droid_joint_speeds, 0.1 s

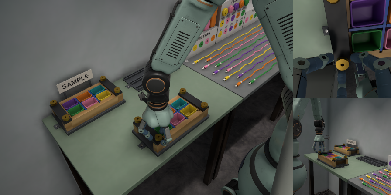R joints -33 19 130 -12 25 171, 286 199 862, 0 0 -100, -60 -80 0, 37, tips 0 -26 146, 23 14 146, -23 13 146. Torso joints 251. Base. Camera -93 534 1496, 59 -46 -67, -65 -76 -5

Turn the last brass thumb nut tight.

[0.02, -0.01, 0.02, -0.01, -0.01, -0.63, 0.69, 0.000, 0.000, 0.000, 0.000, 0.000, 0.000, 0.000, 0.000, 0.000, 0.000, 0.000, 0.000, 0.00]
